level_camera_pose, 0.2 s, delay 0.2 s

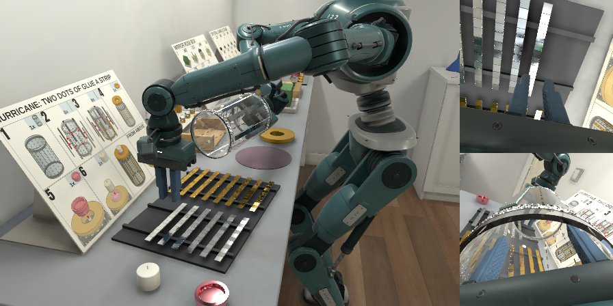R 22 302 902, -55 1 -83, -64 -64 42, 82. L -126 392 688, 1 100 0, -91 1 41, 19. Base. Camera 459, 0 40 92, 100 0 0
R505576475445501417436436542082 L468598422501600500409501541019 B500500500

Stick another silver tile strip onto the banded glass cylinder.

R505575475445500417437435543110 L470608421500600500408500539019
